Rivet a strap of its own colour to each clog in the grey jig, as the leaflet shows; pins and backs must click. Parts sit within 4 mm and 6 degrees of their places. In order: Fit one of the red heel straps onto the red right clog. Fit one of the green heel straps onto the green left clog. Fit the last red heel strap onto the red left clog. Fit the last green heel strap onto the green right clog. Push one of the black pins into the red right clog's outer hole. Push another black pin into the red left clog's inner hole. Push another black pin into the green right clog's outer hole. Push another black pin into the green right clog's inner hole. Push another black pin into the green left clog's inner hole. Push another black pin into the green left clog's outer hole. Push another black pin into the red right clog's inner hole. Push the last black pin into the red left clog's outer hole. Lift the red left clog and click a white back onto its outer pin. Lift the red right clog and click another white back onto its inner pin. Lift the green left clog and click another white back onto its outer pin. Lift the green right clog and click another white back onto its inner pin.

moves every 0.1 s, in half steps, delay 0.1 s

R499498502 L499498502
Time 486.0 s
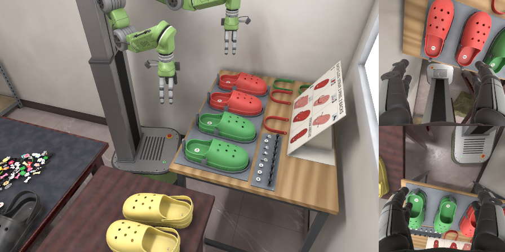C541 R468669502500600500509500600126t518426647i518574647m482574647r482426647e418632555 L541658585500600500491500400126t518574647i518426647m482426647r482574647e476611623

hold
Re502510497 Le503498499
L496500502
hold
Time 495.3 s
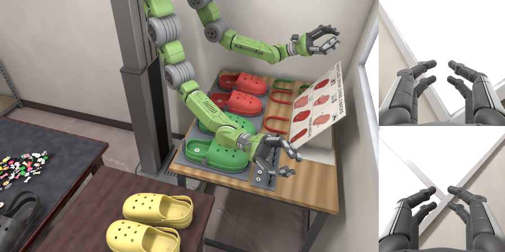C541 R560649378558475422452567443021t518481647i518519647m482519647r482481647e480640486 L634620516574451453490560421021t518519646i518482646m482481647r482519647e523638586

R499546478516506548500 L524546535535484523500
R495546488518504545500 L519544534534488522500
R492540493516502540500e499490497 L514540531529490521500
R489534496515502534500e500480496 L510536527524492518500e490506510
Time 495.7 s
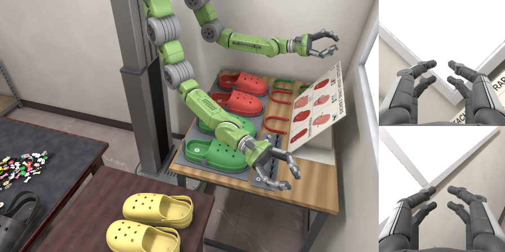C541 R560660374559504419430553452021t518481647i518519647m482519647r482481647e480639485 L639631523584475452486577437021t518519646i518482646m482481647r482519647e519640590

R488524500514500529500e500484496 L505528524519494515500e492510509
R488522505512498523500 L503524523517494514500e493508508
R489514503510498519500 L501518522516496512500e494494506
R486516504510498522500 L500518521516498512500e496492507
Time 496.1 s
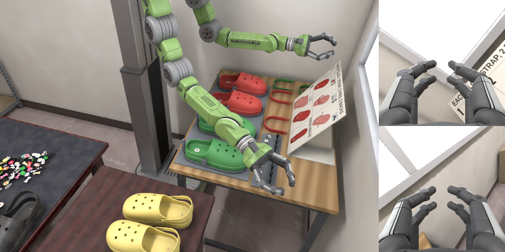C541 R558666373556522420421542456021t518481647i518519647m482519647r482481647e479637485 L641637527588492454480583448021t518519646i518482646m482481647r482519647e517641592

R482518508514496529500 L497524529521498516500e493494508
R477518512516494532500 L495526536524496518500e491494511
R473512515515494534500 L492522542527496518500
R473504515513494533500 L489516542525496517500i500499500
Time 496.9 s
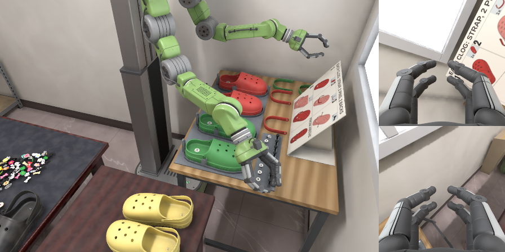C541 R549670378545557432413513453021t518481647i518519647m482519647r482481647e478635486 L638645541588526461463590475022t518519646i518481646m482481647r482519647e512639596

R485482505502494513500 L492488521510500503500
hold
R499496502
L499500502
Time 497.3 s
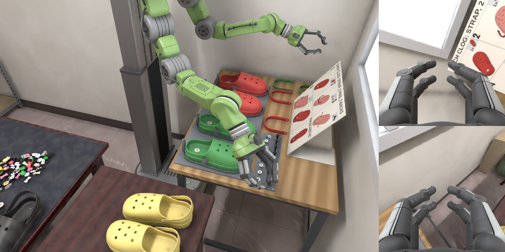C541 R546668378543561434413507451021t518481647i518519647m482519647r482481647e478634485 L637643545588530463461590480022t518519646i518481646m482481647r482519647e512639597

hold
hold
hold
L497500505
hold
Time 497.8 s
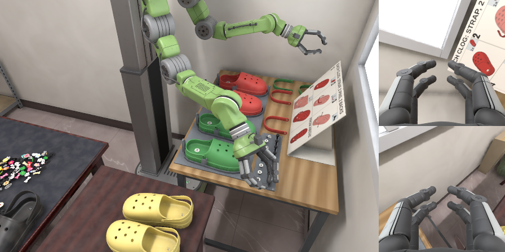C541 R546667378543561434413508451021t518481647i518519647m482519647r482481647e478633485 L637643545588530463461590480022t518519646i518481646m482481647r482519647e512639597

hold
hold
L492516507501494514500
L481534512505490528500
L473550519506486538500
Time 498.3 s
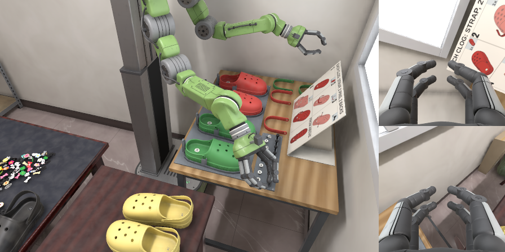C541 R546667378543561434413508451021t518481647i518519647m482519647r482481647e478633485 L636645545587533464458589480022t518519646i518481646m482481647r482519647e511639597

L465558524505482544500
L458564529505478551500
L454566531503478555500
L452568530503476555500
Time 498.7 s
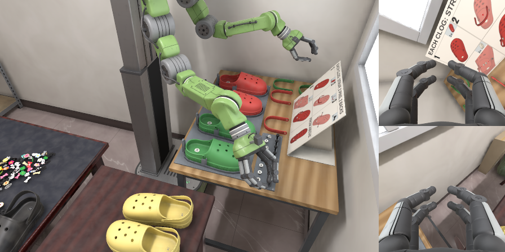C541 R546667378543561434413508451021t518481647i518519647m482519647r482481647e478633485 L629658550576560476435572476022t518519646i518481646m482481647r482519647e513638596

L450570531505476556500
L448572530505476556500
L450572527505474556500
L452578523505474556500
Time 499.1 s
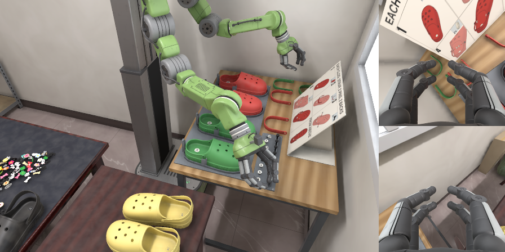C541 R546667378543561434413508451021t518481647i518519647m482519647r482481647e478633485 L618674556549586489417543464022t518519646i518481646m482481647r482519647e517635594

L458576520504476553500
L463570516505480547500
L471558511506486538500
L480542507503490527500
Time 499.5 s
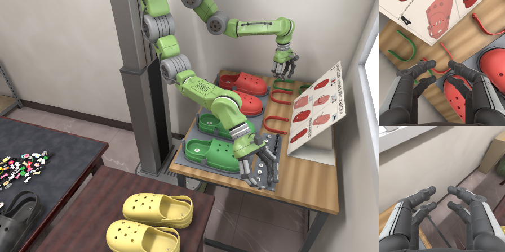C541 R546667378543561434413508451021t518481647i518519647m482519647r482481647e478633485 L608691560515599498414512450022t518519646i518481646m482481647r482519647e527631591

L488528505501494519500
L494512503501496510500
hold
hold
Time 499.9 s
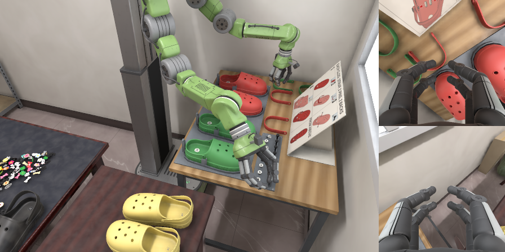C541 R546667378543561434413508451021t518481647i518519647m482519647r482481647e478633485 L604698561499600500416500445022t518519646i518481646m482481647r482519647e533628589

hold
R499500502 L499500502
R499508502e503514499 L499510502e501512498
R499524502e503530499 L499524502e501528498
R498536503e503540499 L499536502e501540498
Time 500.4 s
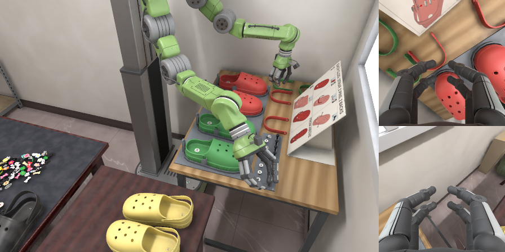C541 R546668378543561434413508451021t518481647i518519647m482519647r482481647e478634485 L604699561499600500416500445022t518519646i518481646m482481647r482519647e533629589

R499536502e503540499 L499536502e503538499
R499528502e503530499 L499530502e501530498
R499510502e503514499
hold
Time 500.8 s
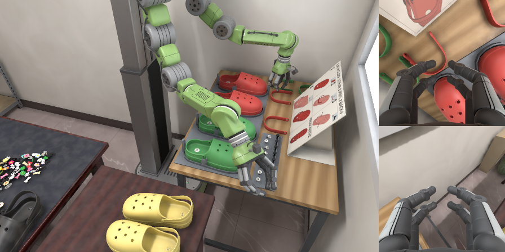C541 R546676378543561434413508451021t518481647i518519647m482519647r482481647e478642485 L604707561499600500416500445022t518519646i518481646m482481647r482519647e533637589

hold
hold
hold
L499514502
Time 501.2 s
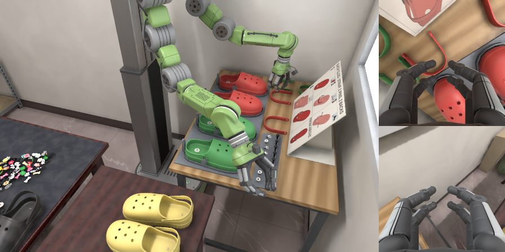C541 R546676378543561434413508451021t518481647i518519647m482519647r482481647e478643485 L604707561499600500416500445022t518519646i518481646m482481647r482519647e533637589

L499526502498500499500
L497526501
L497520501499502497500
L499512502
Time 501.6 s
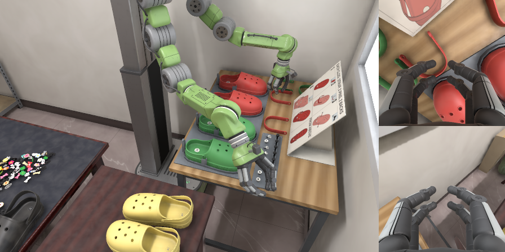C541 R546676378543561434413508451021t518481647i518519647m482519647r482481647e478643485 L604711561500600500416499445022t518519646i518481646m482481647r482519647e533638589

hold
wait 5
L497498501
hold
L499498502
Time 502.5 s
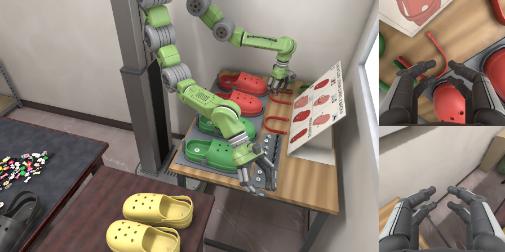C541 R546676378543561434413508451021t518481647i518519647m482519647r482481647e478643485 L604713561501600500416500446022t518519646i518481646m482481647r482519647e533638589

hold
L499500502
L495514501
L491528499
L488538500499498502500
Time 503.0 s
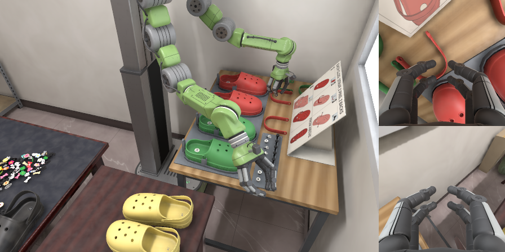C541 R546676378543561434413508451021t518481647i518519647m482519647r482481647e478643485 L604715561500600500416500446022t518519646i518481646m482481647r482519647e533638589

L491540499
L495534501500500500500
L496526502
L497518501
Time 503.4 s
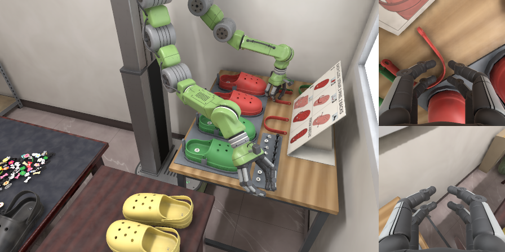C541 R546676378543561434413508451021t518481647i518519647m482519647r482481647e478643485 L602723561499600500416499445022t518519646i518481646m482481647r482519647e533639589

L499512502
L496508502
L495506504
hold
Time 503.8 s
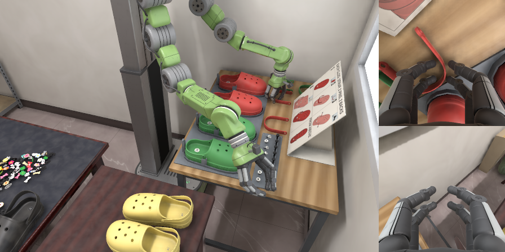C541 R546676378543561434413508451021t518481647i518519647m482519647r482481647e478643485 L603725560500600500416500445022t518519646i518481646m482481646r482517646e534639588

Lr500503501
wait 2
L496500502r500504501
L496496502i500500501
L497494501
L497492501
Lr500504501
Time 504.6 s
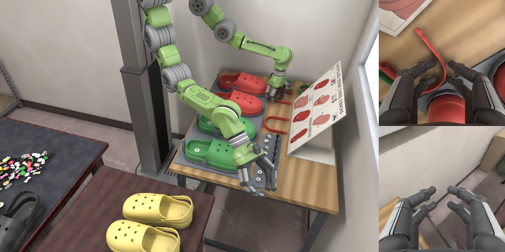C541 R547676378543561434413508451021t518481647i518519647m482519647r482481647e478643485 L603724560500600500416500445022t518519646i518481647m482481647r482518646e534639588

Lr500503501
Lr500501501
Lt500496500i500506499m500505500r500495500
hold
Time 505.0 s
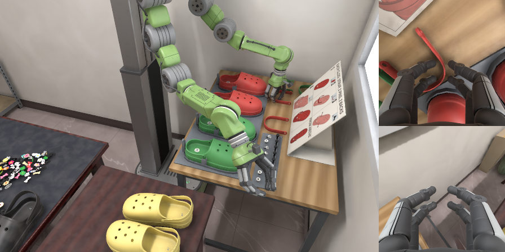C541 R546676378543561434413508451021t518481647i518519647m482519647r482481647e478643485 L603724560500600500416500445022t518519646i518481647m482481647r482520647e534639588

Lt500496500i500506499m500505500r500494499
Lt500496500i500505500m500505500r500494500
Lt500496500i500505500m500505500r500495500
Lt500496500m500505500r500495500
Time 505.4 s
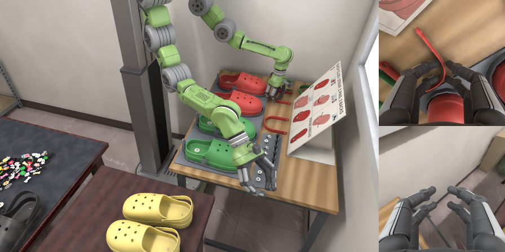C541 R546676378543561434413508451021t518481647i518519647m482519647r482481647e478643485 L603724560500600500416500445010t518514646i518488646m482487647r482513647e534639588

Lt500496500i500505500m500505500r500494500
Lt500496500i500505500m500505500r500495500
Lt500499500i500501500m500501500r500499500
Lt500492496i500512494m500513494r500488494
Lt500484491i500523486m500524486r500476486
Lt500479488i500531480m500532480r500468480
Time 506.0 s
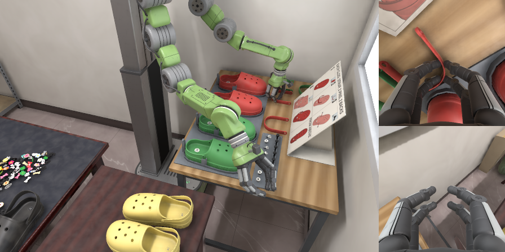C541 R546676378543561434413508451021t518481647i518519647m482519647r482481647e478643485 L603724560500600500416500445002t518509646i518492646m482491647r482509647e534639588

Li500529482r500470481
Lm500530482
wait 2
L498490503
L498480503
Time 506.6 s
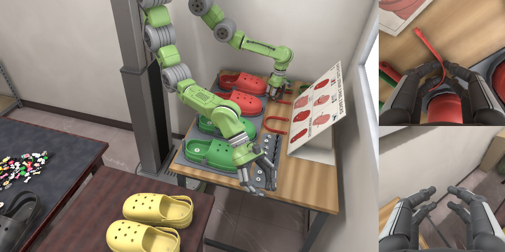C541 R546676378543561434413508451021t518481647i518519647m482519647r482481647e478643485 L603724560500600500416500445000t519508645i518493646m482492646r482508646e534639588

L497468501
L493456496500500504500
L479444492499500509500
L468434488498498511500
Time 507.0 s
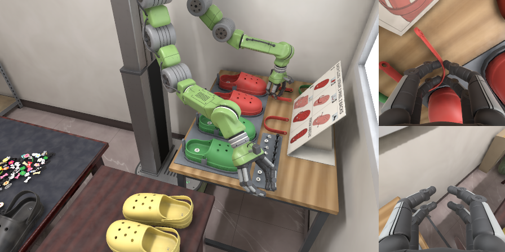C541 R546676378543561434413508451021t518481647i518519647m482519647r482481647e478643485 L602718560499600500416499445000t519508645i518493646m482492646r482508646e532639589

L446428482498498515500
L428424477499500518500
L409428478499500518500
L396434477500500516500
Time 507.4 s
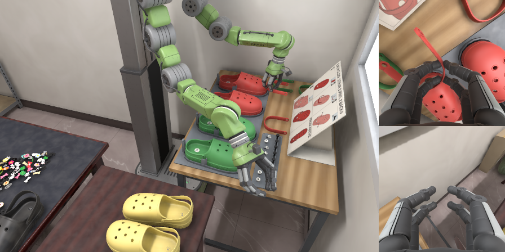C541 R546676378543561434413508451021t518481647i518519647m482519647r482481647e478643485 L591703556490599499417491445000t519508645i518493646m482492646r482508646e527637589

L388442477502500513500
L385450480503500511500
L379460481503500511500
L378468480504500509500
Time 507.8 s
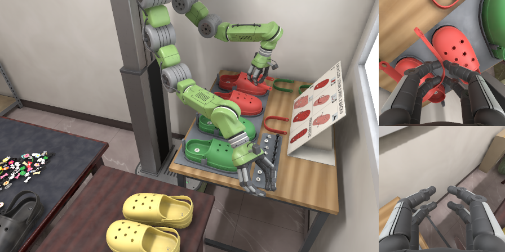C541 R546676378543561434413508451021t518481647i518519647m482519647r482481647e478643485 L568690551482598499418485445000t519508645i518493646m482492646r482508646e514634592

L374482483505502507500
L375496485506502506500
L380516488508502507500
L385532491509502505500
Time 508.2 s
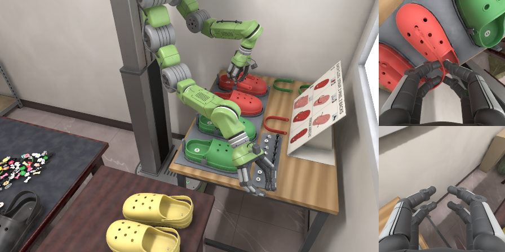C541 R546676378543561434413508451021t518481647i518519647m482519647r482481647e478643485 L542685547479598503418484445000t519508645i518493646m482492646r482508646e500630599

L402542494508502502500
L422546499506500501500
Re500498500 L447540500504500500500e489520515
L468528503
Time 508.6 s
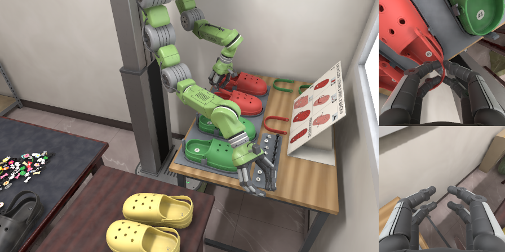C541 R546676378543561434413508451021t518481647i518519647m482519647r482481647e478643485 L522693545478597509418486445000t519508645i518493646m482492646r482508646e494632604

L485514503
hold
L499500502500500500500
L499500502
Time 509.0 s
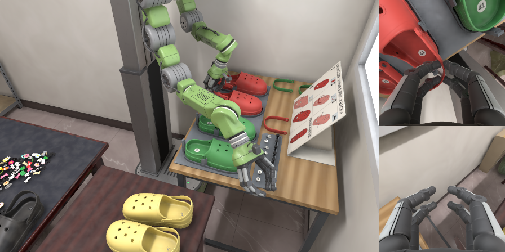C541 R546676378543561434413508451021t518481647i518519647m482519647r482481647e478643485 L517697545478597510418487445000t519508645i518493646m482492646r482508646e493634606

hold
L499508502
L499516502
L498522503500502500500
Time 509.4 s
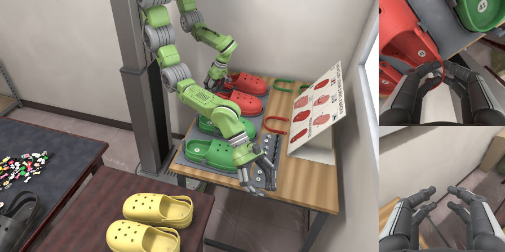C541 R546676378543561434413508451021t518481647i518519647m482519647r482481647e478643485 L517699545478597511418487445000t519508645i518493646m482492646r482508646e493634606

L498526503
L499526502
L499522502
L499520502
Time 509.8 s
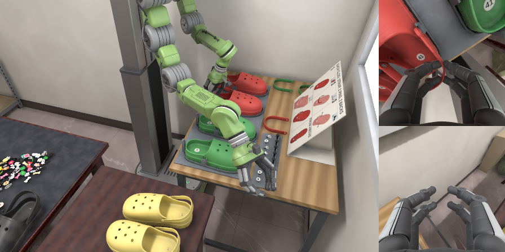C541 R546676378543561434413508451021t518481647i518519647m482519647r482481647e478643485 L517704545478597511417487446000t519508645i518493646m482492646r482508646e494636605

L498518503
L498512503
L499508502t499486493i501522488m501523487r501477488
Lt500495498i500508497m500508497r500492497
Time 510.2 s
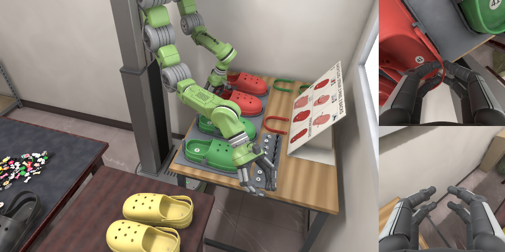C541 R546676378543561434413508451021t518481647i518519647m482519647r482481647e478643485 L517707545478597511417487446000t519508645i518493646m482492646r482508646e494637605

Lt500501500i500499500m500499500r500501500
Lt500501500i500499500m500499500
Lt500502500i500499500m500498500r500501500
Lt500502499i500498499m500498499r500501499
Lt500504499i500496499m500496499r500503499
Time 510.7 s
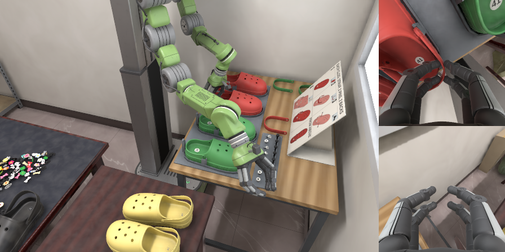C541 R546676378543561434413508451021t518481647i518519647m482519647r482481647e478643485 L517708545478597511417487446005t519511646i518490646m482490647r482510647e494637605

Lr500504499
Lt500501500i500496500m500497500
Lt500501501i500497501m500497501r500503501
Lt500501501
Lt500502501i500498501
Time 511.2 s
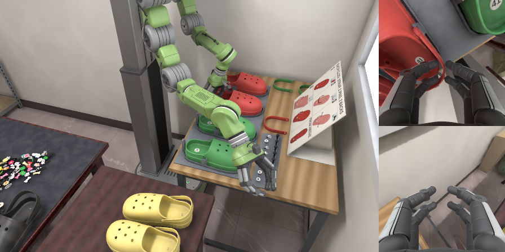C541 R546676378543561434413508451021t518481647i518519647m482519647r482481647e478643485 L517708545478597511417487446013t519514646i518486646m482485646r482515646e494637605

hold
Lr500501500
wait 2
L498490503
L500480504t500504500i500496500m500496500r500503500
L505468507499502497500
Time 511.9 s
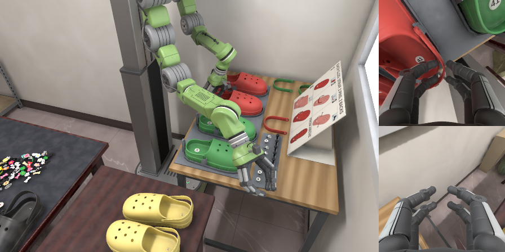C541 R546676378543561434413508451021t518481647i518519647m482519647r482481647e478643485 L517706545478597511417487446015t519516646i518484646m482485646r482516646e494637605

L512460511499506497500i500497500
L530454524497512494500
L550452541494520490500
L573456554493528484500
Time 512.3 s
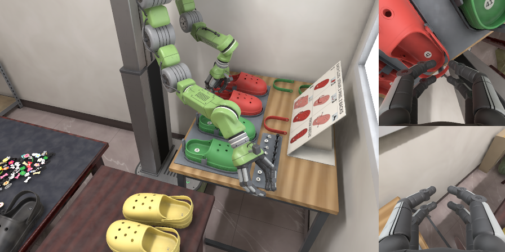C541 R546676378543561434413508451021t518481647i518519647m482519647r482481647e478643485 L522698549482598510413489451022t519519646i518481646m482481646r482519646e493635607

Re500498500 L590462564492534482500e483512513
L604470567494536483500
L610478566496538484500
L615486562496538486500
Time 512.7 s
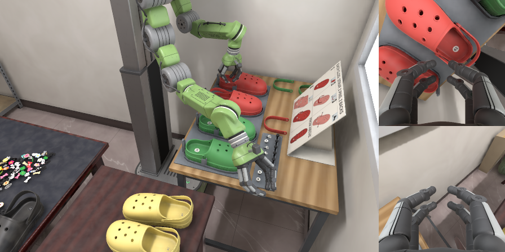C541 R546676378543561434413508451021t518481647i518519647m482519647r482481647e478642485 L543690562496600507403498474022t519519646i518481646m482481647r482519646e489636610

L617494558498538487500
L619500557498538487500
L621508558499538490500
L621516558500540493500
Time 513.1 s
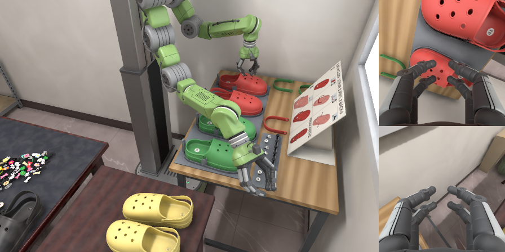C541 R546676378543561434413508451021t518481647i518519647m482519647r482481647e478642485 L568690574505600504400505502022t519519646i518481646m482481647r482519646e494640604

L620522560501540494500
L617532561500542496500
L614540563501544498500
L603548566501544503500
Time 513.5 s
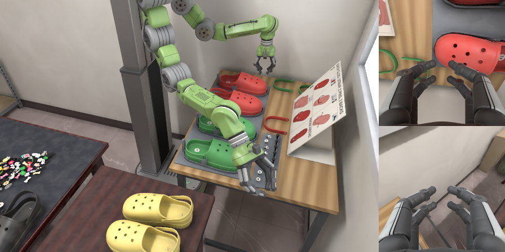C541 R546676378543561434413508451021t518481647i518519647m482519647r482481647e478642485 L593696586508600502405507531022t519519646i518481646m482481647r482519646e511643601

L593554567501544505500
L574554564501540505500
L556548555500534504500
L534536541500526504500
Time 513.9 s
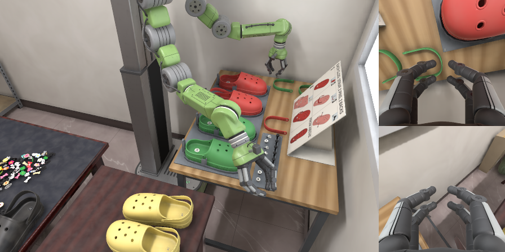C541 R547676378543561434413508451021t518481647i518519647m482519647r482481647e478642485 L611707600502600500419502558022t519519646i518481646m482481647r482519646e530640603

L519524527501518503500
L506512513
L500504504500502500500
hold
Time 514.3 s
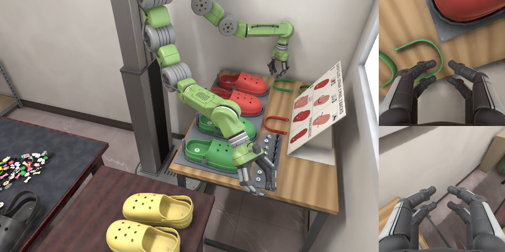C541 R546676378543561434413508451021t518481647i518519647m482519647r482481647e478642485 L614712605500600500425500567022t519519646i518481646m482481647r482519646e538638605

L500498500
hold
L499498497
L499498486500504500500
